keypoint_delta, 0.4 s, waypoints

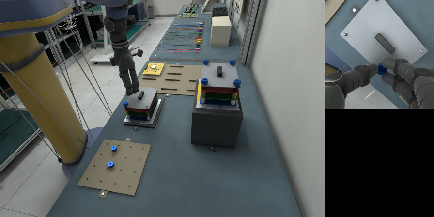R -171 403 651, 0 100 0, 50 0 -87, 6, tips 0 -15 176, 15 13 178, -15 14 178. Base. Camera 538, -4 62 78, 100 7 0

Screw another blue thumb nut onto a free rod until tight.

R508506577495500489503501512t500507497i500494498m500494498 B500500500
